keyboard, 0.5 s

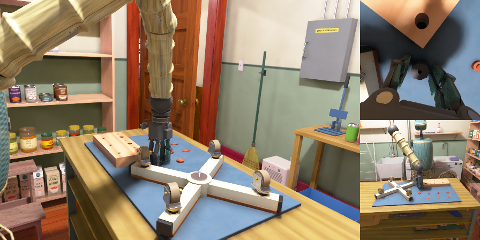R -61 410 976, 0 100 0, 60 0 80, 56. Base. Camera 449, 1 25 97, 100 -5 0

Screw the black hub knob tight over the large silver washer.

> x55
